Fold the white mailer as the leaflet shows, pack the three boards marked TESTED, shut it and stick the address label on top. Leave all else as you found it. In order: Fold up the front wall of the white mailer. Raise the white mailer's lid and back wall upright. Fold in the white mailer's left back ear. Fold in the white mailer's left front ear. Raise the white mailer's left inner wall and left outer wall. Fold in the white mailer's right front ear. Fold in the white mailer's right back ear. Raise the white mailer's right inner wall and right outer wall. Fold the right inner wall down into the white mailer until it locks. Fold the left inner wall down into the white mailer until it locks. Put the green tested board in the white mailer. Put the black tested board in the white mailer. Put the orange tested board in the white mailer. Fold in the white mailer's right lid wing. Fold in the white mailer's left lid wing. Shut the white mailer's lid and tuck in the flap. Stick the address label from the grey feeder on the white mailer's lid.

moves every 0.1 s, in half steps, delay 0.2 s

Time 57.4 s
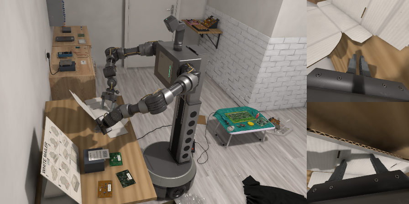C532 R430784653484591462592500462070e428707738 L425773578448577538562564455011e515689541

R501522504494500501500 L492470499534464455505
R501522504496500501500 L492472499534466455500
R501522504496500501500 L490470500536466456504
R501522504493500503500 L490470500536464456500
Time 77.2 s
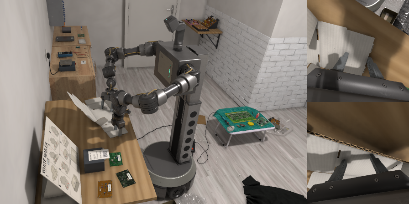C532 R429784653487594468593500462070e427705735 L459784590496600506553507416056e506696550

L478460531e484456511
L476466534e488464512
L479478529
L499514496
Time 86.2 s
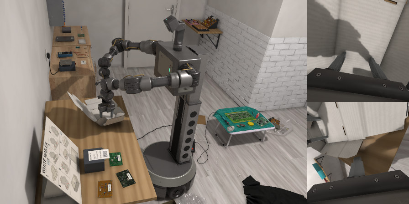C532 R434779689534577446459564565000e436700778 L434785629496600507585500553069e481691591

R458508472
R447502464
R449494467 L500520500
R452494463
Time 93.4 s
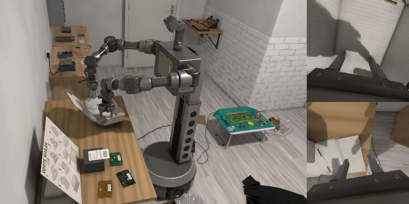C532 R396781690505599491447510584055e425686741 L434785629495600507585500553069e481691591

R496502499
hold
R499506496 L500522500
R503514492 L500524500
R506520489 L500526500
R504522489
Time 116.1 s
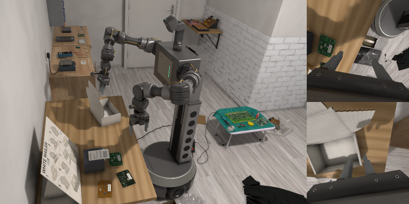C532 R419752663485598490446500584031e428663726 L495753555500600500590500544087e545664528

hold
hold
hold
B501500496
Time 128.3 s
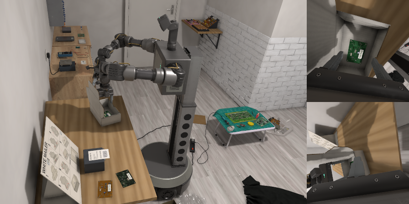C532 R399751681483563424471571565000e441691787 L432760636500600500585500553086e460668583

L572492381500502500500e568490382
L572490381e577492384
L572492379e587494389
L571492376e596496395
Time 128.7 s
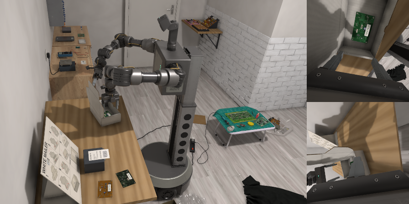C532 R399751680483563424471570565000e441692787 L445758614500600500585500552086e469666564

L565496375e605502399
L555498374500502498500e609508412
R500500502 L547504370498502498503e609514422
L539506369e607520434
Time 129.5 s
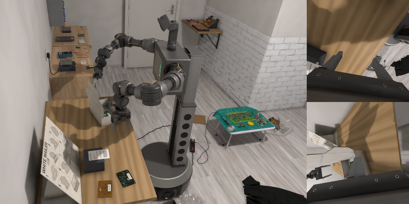C532 R399751681483563424471570565000e441692787 L467758562500600500586500551089e512669527

L530510363
L530510365
L530510363498502502505
L528510365e529508495
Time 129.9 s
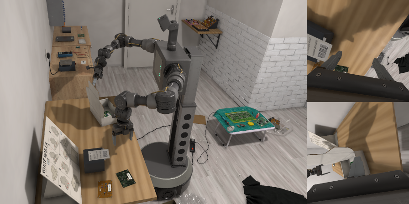C532 R399751681482563424471570565000e441692787 L474760535500600501586499550093e529674521

L528510363e513502498
L529508361
L523508382
L512504431496502499500
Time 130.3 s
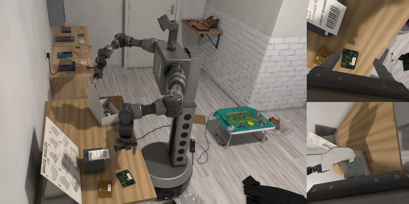C532 R399751681482563424471570565000e441692787 L480762507500600501587499550098e537676519

L500500478
hold
hold
hold
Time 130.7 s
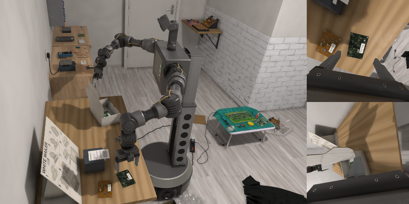C532 R399751680482563424471570565000e441692787 L484764492500600500587500549098e535677519

hold
L498500500
L496500499
hold
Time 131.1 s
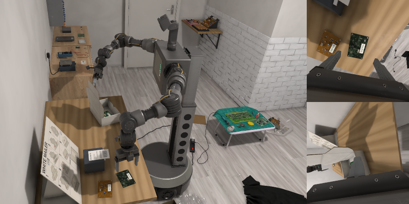C532 R399751681482563424471570565000e441692787 L483763492500600500587500549098e534677520

hold
hold
L496536501
L493572505
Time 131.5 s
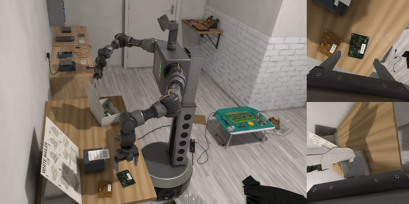C532 R399751681482563424471570565000e441692787 L483763492500600500587500549098e534677520

L495588505
L496580501
L498564500e485534503
L500548500e491534503
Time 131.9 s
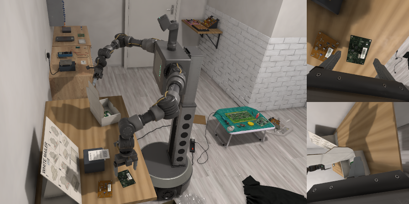C532 R399751681482563424471570565000e441692787 L482775492501600500587500549098e530681520

L502526500
hold
hold
L500498500500500500472
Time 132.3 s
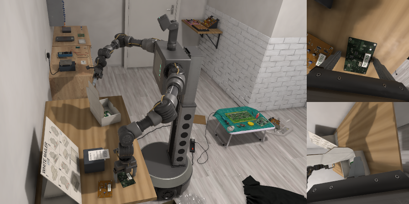C532 R399751681482563424471570565000e441692787 L482785492501600500587500549098e528687520

hold
L500500500
hold
hold
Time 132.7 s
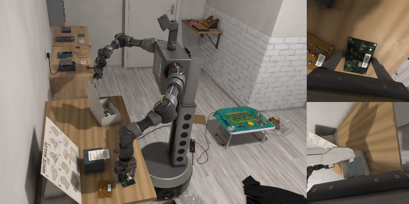C532 R399751681482563424471570565000e441692787 L482785492500600500587500549082e528687520

hold
L500496500500500500494
L500476500
L500454500
L500440502
L502442502
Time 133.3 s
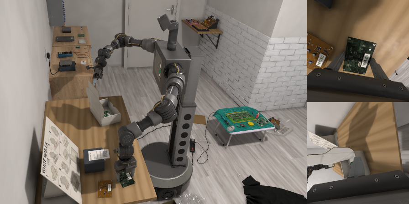C532 R399751681482563424471570565000e441692787 L482783492500600500587500549074e529685520

L500464500
L500486500
R500500500
hold
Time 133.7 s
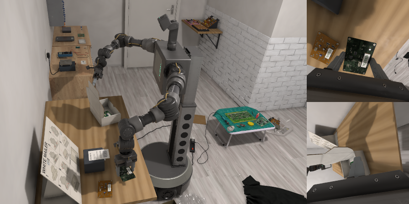C532 R399751681482563424471570565000e441692787 L482773492500600500587500549074e531683520

hold
hold
hold
hold
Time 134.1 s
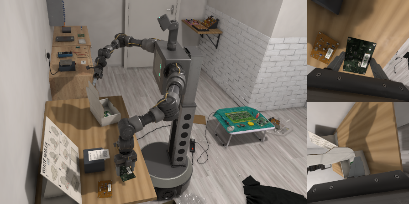C532 R399751681482563424471570565000e441692787 L482773492500600500587500549074e531682520

L502500500
hold
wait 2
L492470535
L483446572500498500500
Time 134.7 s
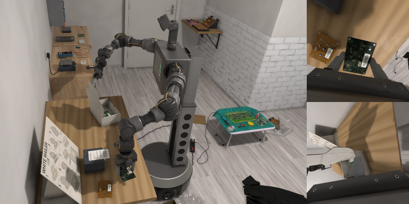C532 R399751681482563424471570565000e441692787 L482773492500600500587500549074e532683520

L477446608
L475468628
L472480637e485482503
L469484641502498500500e468472507
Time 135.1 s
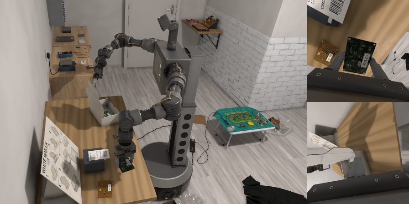C532 R399751681482563424471570565000e441692787 L479766505500600499587500550074e535680519

L469484641e454472510
L471484643e436468517
L471482643502498498500e421464525
L471482643e411466531
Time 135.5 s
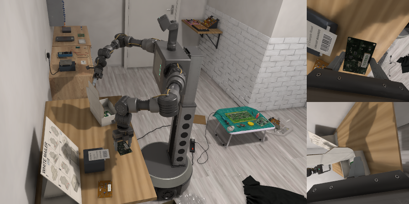C532 R399751681482563424471570565000e441692787 L473762532500600499586501550074e529676520

L471484641e404474538
L471486641e396476549
L467486642502498500500e387462567
L465490642e384456581
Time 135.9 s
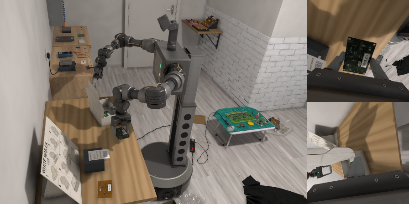C532 R399751681482563424471570565000e441692787 L467759560500600499586500551074e512670526

L459496639500498500500
L456504636
L446510633
L438512629502498500500e405506611
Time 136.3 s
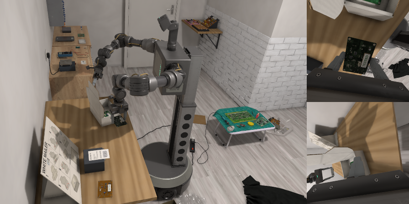C532 R399751681482563424471570565000e441692787 L460757589500600499585500552074e489663542

L429510626e417506615
L424508621e428506617
L419508616
L421512604
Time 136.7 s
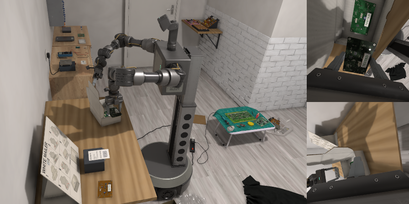C532 R399751681482563424471570565000e441692787 L448759615501600500585500553074e469664565

L438534574
L462558542
L483574513
L494576499
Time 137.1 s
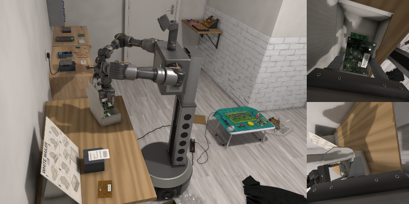C532 R399751681482563424471570565000e441692787 L433763636501600500585500553074e458668587

L499562496
L500544498
L500528500
L500520500
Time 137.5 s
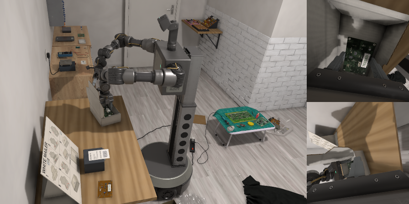C532 R399751681482563424471570565000e441692787 L430777638500600500585500553074e456679591

L500512498
hold
hold
L500500500
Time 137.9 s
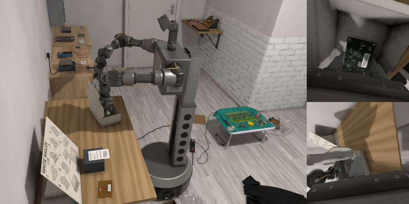C532 R399751681482563424471570565000e441692787 L430782638500600500585500553074e456682591

hold
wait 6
L500500500500500500512
hold
hold
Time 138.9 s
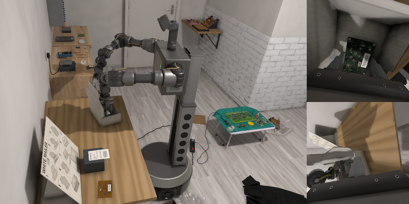C532 R399751681482563424471570565000e441692787 L430782638500600500585500553074e456682591

hold
hold
hold
L500496500
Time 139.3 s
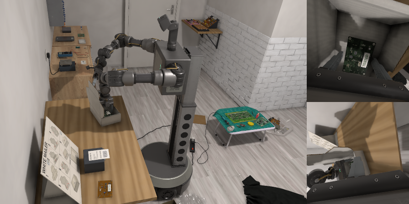C532 R399751681482563424471570565000e441692787 L430782638500600500585500553086e456682591

L502480498
L502458498
L502426500
L511402496
L534398478498502500500
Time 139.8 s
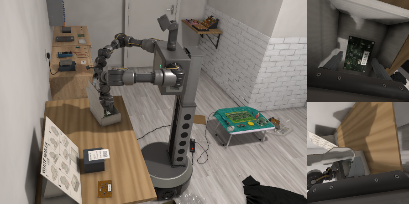C532 R399751681482563424471570565000e441692787 L430778638500600500585500553086e456680590

L561412452496506497500e531414451
L585430432494508497500e541412440
L598440418492508497500e549424429
L601450412493508495500e554446422
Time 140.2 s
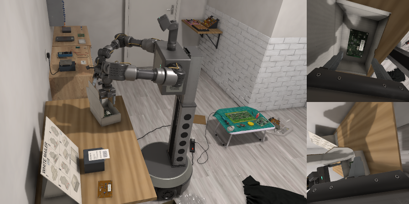C532 R399751681482563424471571565000e441692787 L436759634500600499586501552086e460665584

L596454403493510495500e561456417
L576470390491510494500e568458417
L555484374491510494500e573464420
L528502365493510495500e574486418
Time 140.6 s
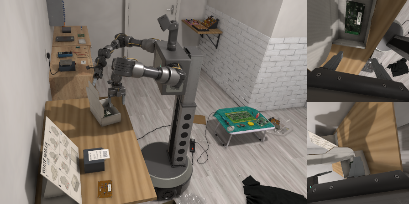C532 R399751681483563424471571565000e441692787 L456747616502600494589502546086e471652568

L509512359492510497504e570510417
L498520360492508497500e564524424
L495520357491508496500e563526432
L495522357491508496500e561526440
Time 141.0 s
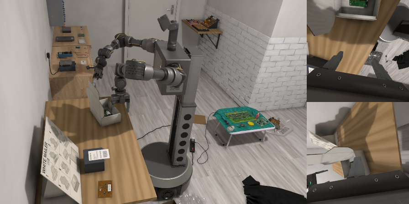C532 R399751681482563424471570565000e441692787 L463747590503599488592501540086e486649551

L495520357490510498500e558524449
L495520359492510499500
L493520357492508499504
L495522357490508498500
